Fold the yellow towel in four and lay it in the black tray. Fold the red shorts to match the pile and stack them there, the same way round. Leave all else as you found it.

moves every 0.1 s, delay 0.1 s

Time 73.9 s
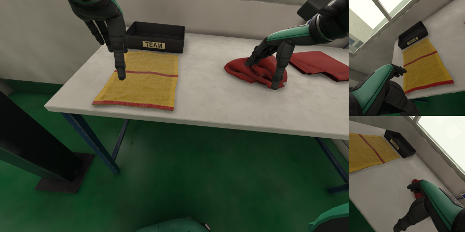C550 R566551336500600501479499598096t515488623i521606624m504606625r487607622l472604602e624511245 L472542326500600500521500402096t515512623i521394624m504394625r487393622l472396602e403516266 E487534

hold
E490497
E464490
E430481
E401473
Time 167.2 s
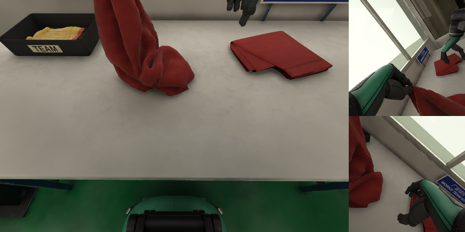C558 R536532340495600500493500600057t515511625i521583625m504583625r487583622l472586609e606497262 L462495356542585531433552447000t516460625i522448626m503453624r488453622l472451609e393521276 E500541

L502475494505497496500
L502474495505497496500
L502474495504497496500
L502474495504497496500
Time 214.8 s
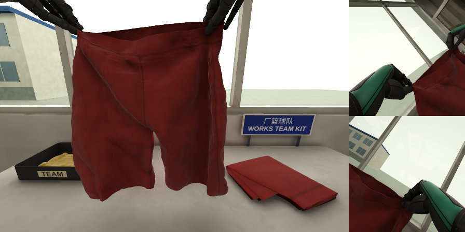C515 R521468343469566569484425564000t516542625i522555627m505551627r487547622l472549609e600504256 L438467344551561560461579454000t515459625i522448626m502453624r488453622l472451609e394533270 E500498

R503500518502500500500 L503498518502497499500
R503500519502500500500 L503498519502497499500
R503500519503501500500 L503498519502497499500
R503501519503501500500 L503498518502497499500
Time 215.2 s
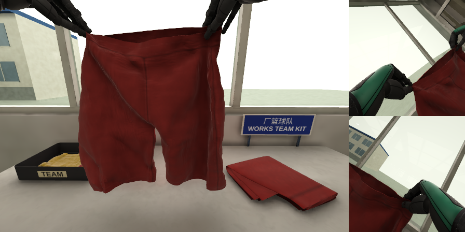C515 R522468350469564570484424562000t516542625i522555627m505551627r487547622l472549609e598505259 L439467352550559563463581454000t515459625i522448626m502453624r488453622l472451609e397531272 E500498

R503500518503501501500 L502498518
R502501518503501501500 L502498518501497499500
R502501519503501500500 L503499518502497499500
R503501519 L503499518502497499500
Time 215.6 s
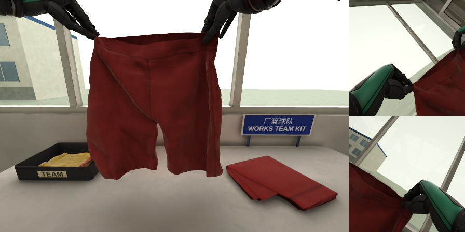C515 R523469358470561573485421560000t516542625i522555627m505551627r487547622l472549609e596506262 L440466360549557566466582454000t515459625i522448626m502453624r488453622l472451609e401530274 E500498

R503501519502500500500 L502499519502497499500
R502500519503500500500 L502499519502497499500
R503500519503501500500 L502500519502497499500
R502501519503501501500 L502499519502498499500
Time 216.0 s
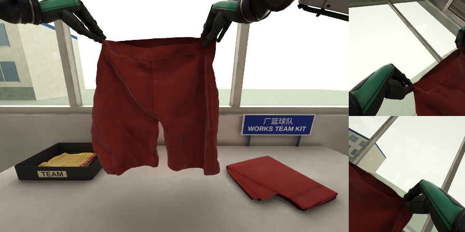C515 R524469367470559575485420557000t516542625i522555627m505551627r487547622l472549609e593507265 L441466368547555569469584455000t515459625i522448626m502453624r488453622l472451609e405529277 E500498

R502501520503500501500 L502500520502498499500
R502501521503500501500 L502500521502498499500
R503501522 L502501521502498499500
R503501522502500501500 L501501522502497499500
